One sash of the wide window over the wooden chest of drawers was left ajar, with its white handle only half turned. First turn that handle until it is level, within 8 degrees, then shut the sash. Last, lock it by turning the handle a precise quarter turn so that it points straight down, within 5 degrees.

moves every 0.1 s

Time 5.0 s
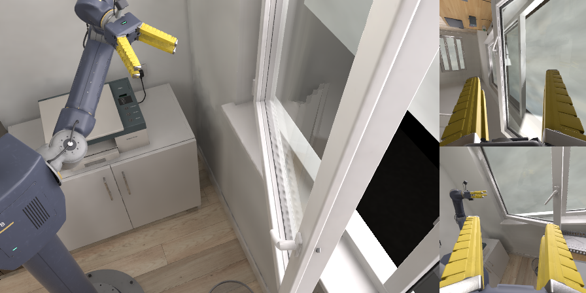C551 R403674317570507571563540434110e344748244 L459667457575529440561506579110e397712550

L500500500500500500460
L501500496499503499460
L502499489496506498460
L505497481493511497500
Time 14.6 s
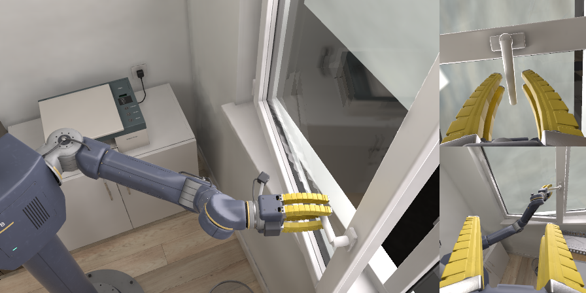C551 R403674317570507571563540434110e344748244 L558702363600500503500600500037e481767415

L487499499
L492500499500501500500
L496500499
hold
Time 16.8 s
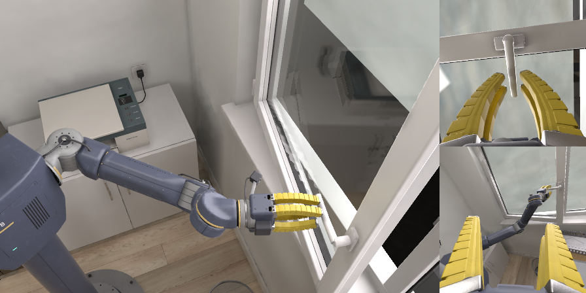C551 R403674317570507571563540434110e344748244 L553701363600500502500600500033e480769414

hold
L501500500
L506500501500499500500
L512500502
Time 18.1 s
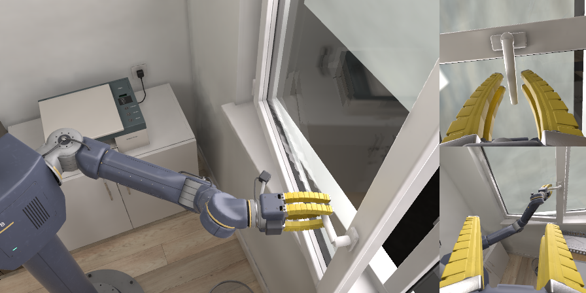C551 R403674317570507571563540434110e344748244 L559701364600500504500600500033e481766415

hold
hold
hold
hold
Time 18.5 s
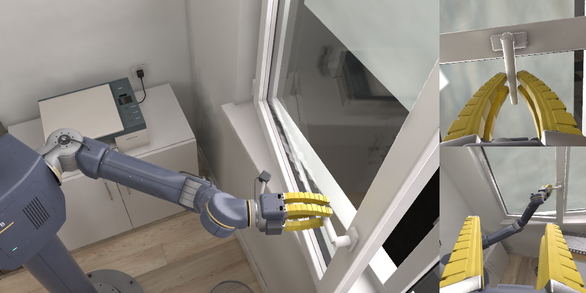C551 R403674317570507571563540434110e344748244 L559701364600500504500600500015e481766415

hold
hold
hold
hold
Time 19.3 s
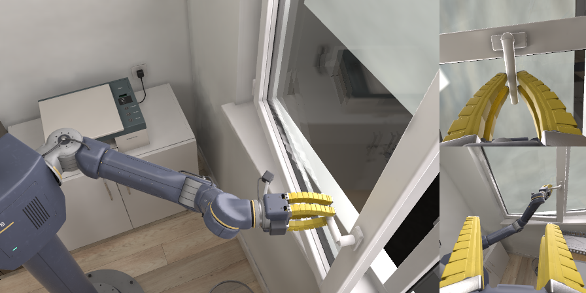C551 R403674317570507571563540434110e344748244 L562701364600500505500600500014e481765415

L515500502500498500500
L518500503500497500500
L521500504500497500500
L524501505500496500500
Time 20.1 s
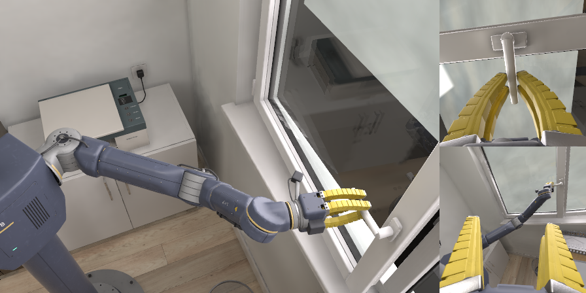C551 R403674317570507571563540434110e344748244 L583701369599499517501600500014e482754414

L527501507500496501500
L523501507500497500500
L519501506500497500500
L515501505
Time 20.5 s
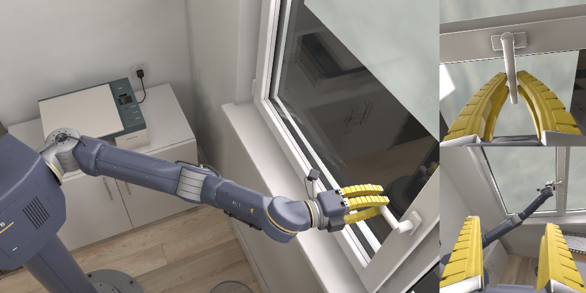C551 R403674317570507571563540434110e344748244 L593701371598500522500600500014e481745411

L510501503500498500500
L507501502
L505501502500499500500
L505501502500499501500
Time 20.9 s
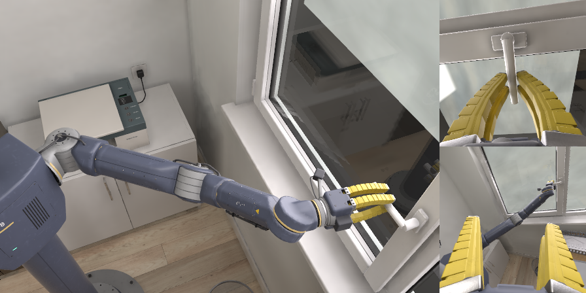C551 R403674317570507571563540434110e344748244 L596701372597499523501600500014e480741409

L505501502
L505501502500499500500
L505501502500499500500
L504501501
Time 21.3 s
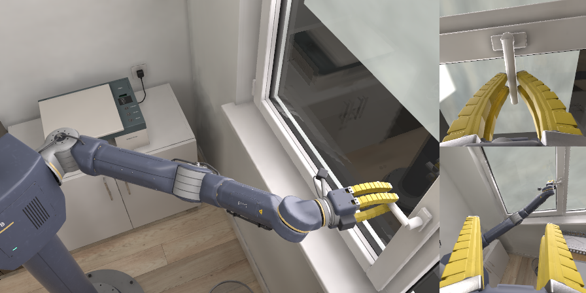C551 R403674317570507571563540434110e344748244 L598701373597500524500600500014e479738408

L503501501500499500500
hold
hold
L503506501496500499500
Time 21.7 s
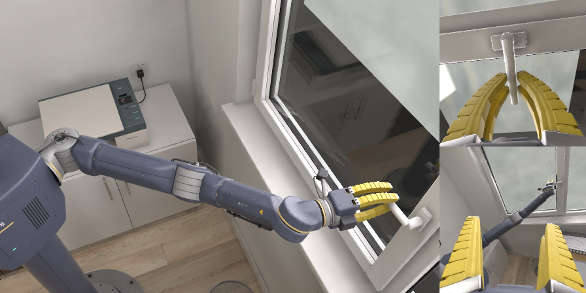C551 R403674317570507571563540434110e344748244 L598701373597500524500600500014e479738407

L504512501492500497500
L505519500487500495500
L506524499483500494500
L506522498486500496500
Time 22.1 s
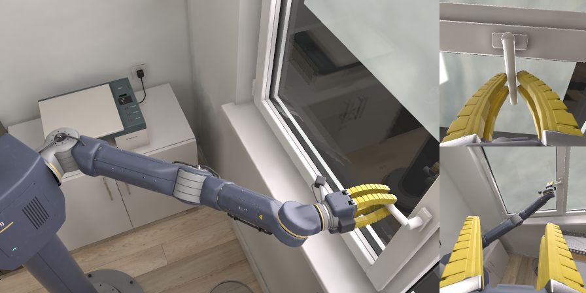C551 R403674317570507571563540434110e344748244 L598704373597496524508598485014e480742408

L506518498491500498500
L506516498494500500500
L506515498494500500500
L506516497494500499500
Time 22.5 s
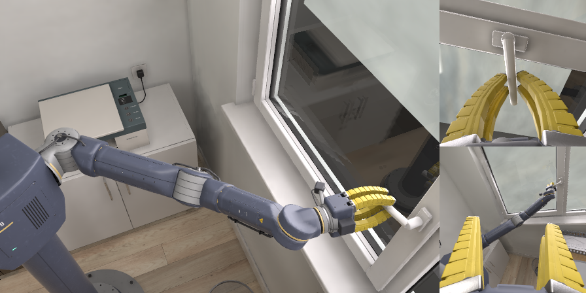C551 R403674317570507571563540434110e344748244 L598706373597495525512596474014e480744407

L506516497493500499500
L506518495489500499500
L507521493485501500500
L507522491482503500500
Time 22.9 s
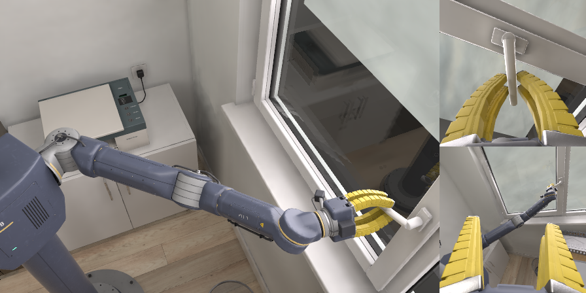C551 R403674317570507571563540434110e344748244 L599709371597495525516588456014e479745406

L508522490481504501500
L507521488481505501500
L507521487481505500500
L506520485482505499500
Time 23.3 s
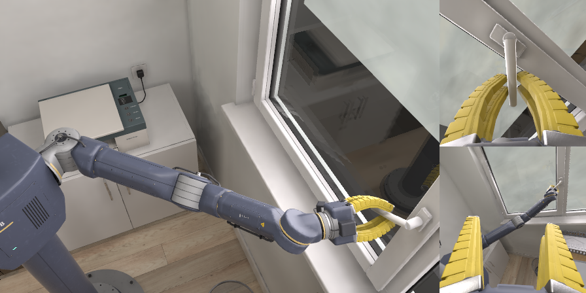C551 R403674317570507571563540434110e344748244 L600714369598499519514573433014e479747405

L506519484482506499500e500504499
L505518482482507499500
L505516482483507499500
L505515480483507499500
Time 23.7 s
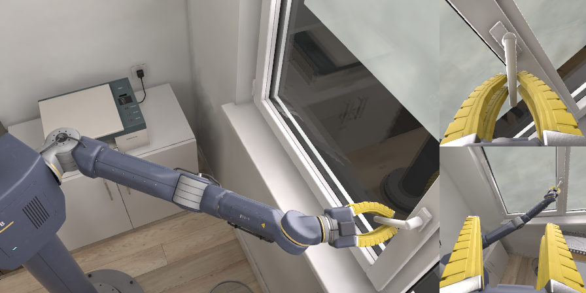C551 R403674317570507571563540434110e344748244 L602717365599500512510552415014e479749406

L505514479483507498500
L505512478483508497500
L505511478483508497500
L505509477483508497500
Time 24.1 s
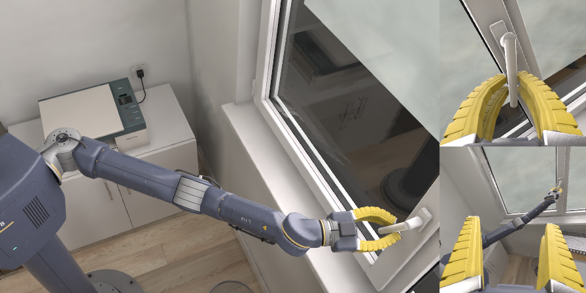C551 R403674317570507571563540434110e344748244 L604719361600496503504529404013e479752406

L504508477484508496500
L504506478485508496500
L503505478487507496500
L501504479489506497500
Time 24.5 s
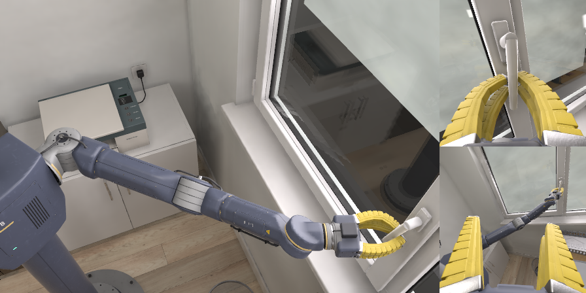C551 R403674318570507571563540434110e344748244 L606720357599490496497508400011e479752405

L500504480491505497500
L499503482494504497500
L498503483496503498500
hold
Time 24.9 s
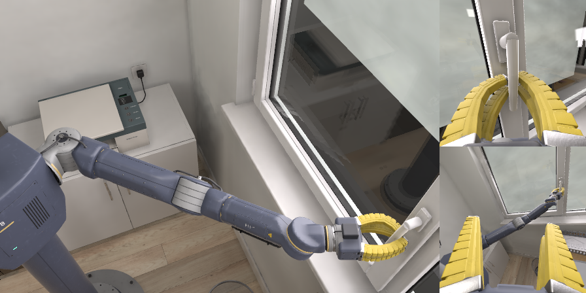C551 R403674318570507571563540434110e344748244 L607720356599486493493499400009e479750404

L496504485
hold
hold
L497504482
L498503480
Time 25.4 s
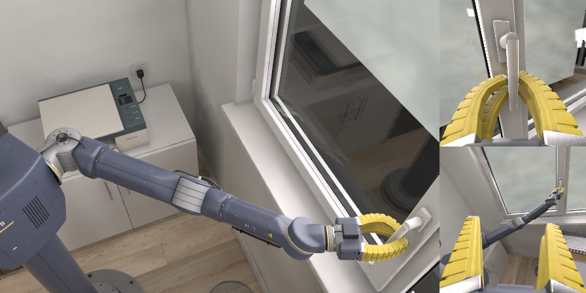C551 R403674318570507571563540434110e344748244 L607720356599486493493499400009e478749403

L497503479
L496503479
hold
hold
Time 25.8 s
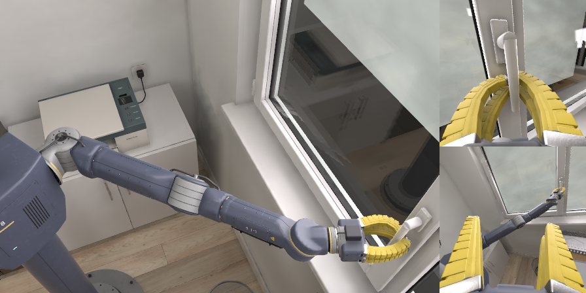C551 R403674318570507571563540434110e344748244 L609720355599486493493498400005e476743400

hold
hold
L496504490502501499514
L498503498502501499521
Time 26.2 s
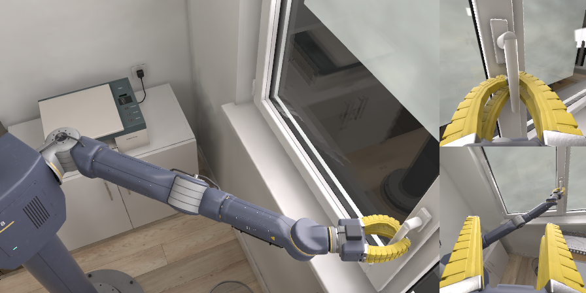C551 R403674318570507571563540434110e344748244 L609720355599486492492498400004e477744401

L499503500
hold
R500500500 L498502497
hold
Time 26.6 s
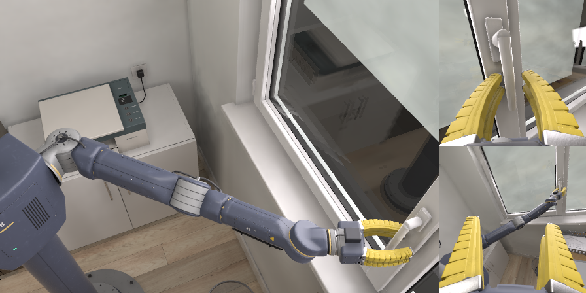C551 R403674317570507571563540434110e344748244 L608721353599486491491500400036e478747402

R500500501500500500500 L500500502500500500500
L499500501
R500500500 L492501502
L483502503501500500540
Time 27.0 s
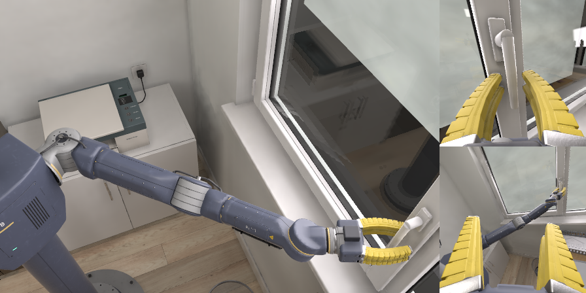C551 R403674317570507571563540434110e344748244 L607720354599486492492500400038e479751404

R501500500 L472505503500500500540
L464505503500500500540
L457506504500500499540
L451507505500500499540e494550517
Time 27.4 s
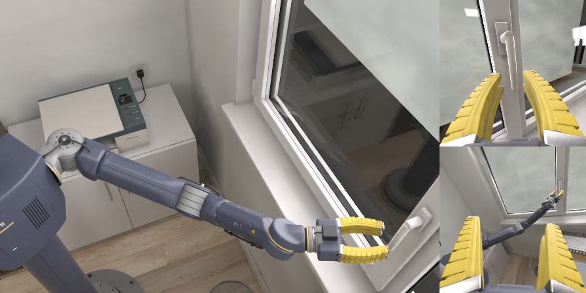C551 R403674317570507571563540434110e344748244 L593723356599487491491500400046e479772412

L450507505500500499540e492544513
L455506504500499500540e491535508
L468504502500499500538
L484502501
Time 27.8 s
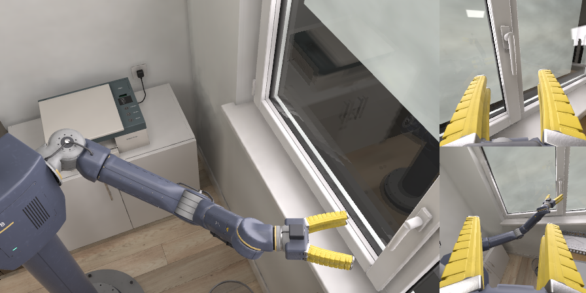C551 R403674317570507571563540434110e344748244 L576725358599487492491500400099e476787416

L495500500
hold
hold
hold
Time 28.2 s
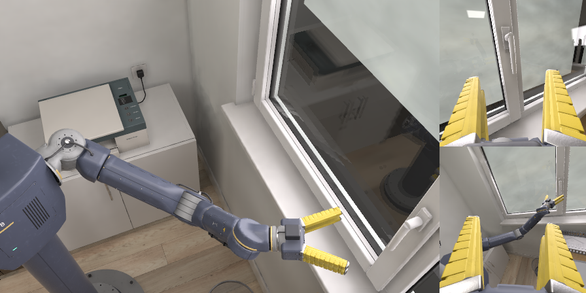C551 R403674317570507571563540434110e344748244 L574725358599486492492500400110e476788416

hold
hold
hold
hold
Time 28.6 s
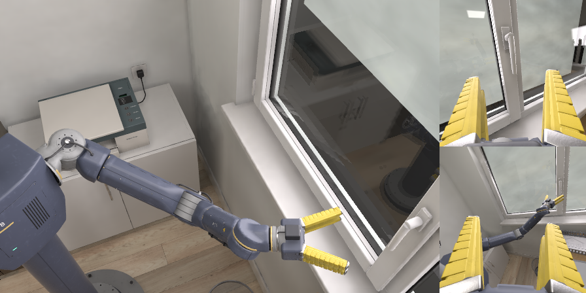C551 R403674317570507571563540434110e344748244 L574725358599486492492500400110e476788416

hold
hold
hold
hold
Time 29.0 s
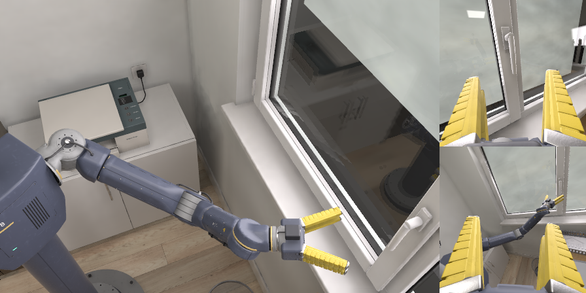C551 R403674317570507571563540434110e344748244 L574725358599486492492500400110e476788416

done
